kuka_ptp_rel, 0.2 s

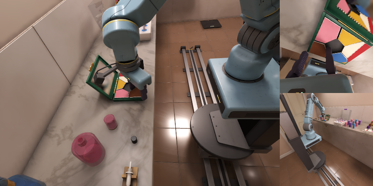R joints -29 30 -5 99 -13 60 145, 521 224 916, 0 0 -100, 68 -73 0, 52. Torso joints 437. Base. Camera 431 563 1261, 14 -66 -74, -99 -8 -12

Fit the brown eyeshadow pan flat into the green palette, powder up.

PTP_REL {A1 -0.11, A2 0.02, A3 -0.14, A4 -0.03, A5 -0.20, A6 0.08, A7 0.04}
GRIP(60.6)
